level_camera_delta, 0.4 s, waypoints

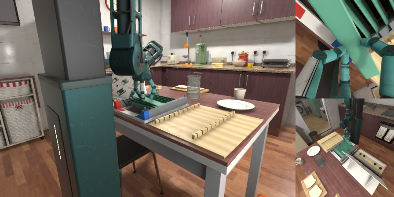R -28 216 806, 2 100 3, 86 0 -51, 22, tips 0 -7 152, 38 22 152, -7 4 152. Base. Camera 322, -1 26 97, 100 2 0

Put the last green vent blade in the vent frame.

R450508540501478501485t500509495i486492497m510494493 B500500501
